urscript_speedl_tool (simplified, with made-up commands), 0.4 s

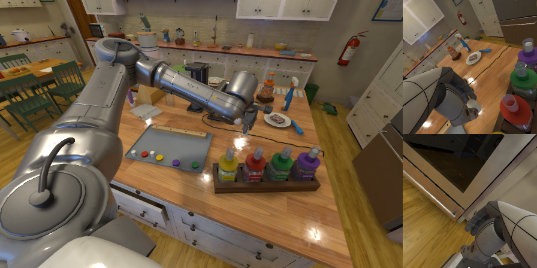R 219 1129 -328, 0 100 0, -23 0 -97, 30, tips 15 28 134, 25 74 135, 6 74 135, -11 74 131. L 182 390 498, -1 100 0, -54 -1 -84, 15, tips 16 -34 134, 26 -65 135, 7 -66 135, -12 -46 60. Base. Head 35 40. Camera 1601, 0 65 76, 100 0 0

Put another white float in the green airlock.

right: speedl(in_tool([0.000, 0.000, 0.000, 0.00, 0.00, 0.00]), a=5)
right: rq_move(182)
right: set_thumb([0.000, 0.000, 0.000])
right: set_index([0.000, 0.000, 0.000])
right: set_middle([0.000, 0.000, 0.000])
right: set_ring([0.000, 0.000, 0.000])
left: speedl(in_tool([0.260, -0.098, -0.012, 0.00, 0.00, 0.60]), a=5)
left: rq_move(254)
left: set_thumb([0.000, 0.000, 0.000])
left: set_index([0.000, 0.000, 0.000])
left: set_middle([0.000, 0.000, 0.000])
left: set_ring([0.000, 0.000, 0.000])
set_base([0.000, 0.000, 0.000])
set_head([0.00, 0.00])
